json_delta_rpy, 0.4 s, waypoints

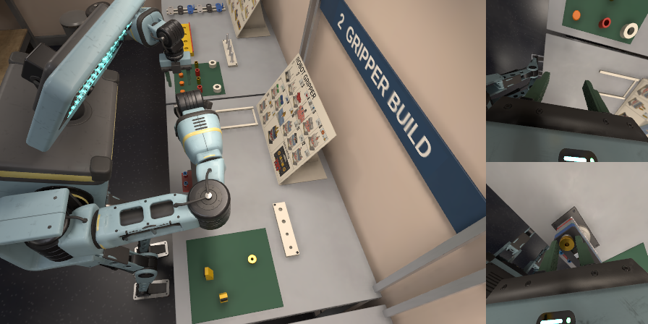R 366 66 160, 0 0 -100, 91 -40 0, 32. L 328 398 170, 1 -1 -100, 100 0 1, 64. Base. Camera 384 -565 971, 13 56 -82, 98 -18 3

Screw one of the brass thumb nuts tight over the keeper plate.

{"right": {"position": {"x": 0.0, "y": 0.1, "z": -0.2}, "rotation": {"roll": 0.0, "pitch": 0.0, "yaw": 0.5}, "grip": 0.00}, "left": {"position": {"x": -0.2, "y": 0.0, "z": -0.2}}, "base": {"forward": 0.1, "left": -0.1, "turn_left": 0.0}}
